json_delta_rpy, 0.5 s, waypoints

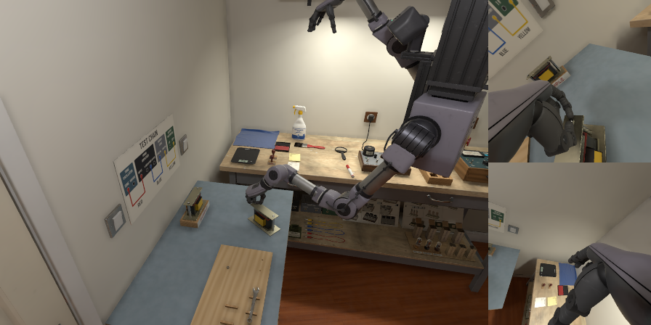R 555 -37 1726, 0 0 -100, 100 0 0, 96, tips 15 -12 123, 26 105 124, 5 106 125, -16 106 122, -40 102 103. L 585 385 989, -1 0 -100, -89 -45 0, 0, tips 14 -35 108, 21 -54 110, 5 -44 67, -11 -40 60, -27 -38 55. Base. Camera -133 1225 1857, 59 -63 -50, -74 -67 -2

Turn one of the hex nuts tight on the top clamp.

{"right": {"position": {"x": 0.1, "y": 0.0, "z": 0.2}}, "left": {"position": {"x": 3.9, "y": -2.1, "z": -0.2}, "rotation": {"roll": -0.3, "pitch": -0.2, "yaw": -65.0}, "thumb": {"thumb_x": 2.7, "thumb_y": -11.3, "thumb_z": -5.8}, "index": {"index_x": -1.0, "index_y": 10.9, "index_z": -7.0}, "middle": {"middle_x": 0.0, "middle_y": 0.0, "middle_z": -3.9}, "ring": {"ring_x": 0.0, "ring_y": -1.1, "ring_z": -2.8}, "little": {"little_x": 0.0, "little_y": -1.1, "little_z": -2.2}}, "base": {"forward": -0.1, "left": 0.2, "turn_left": 0.0}}
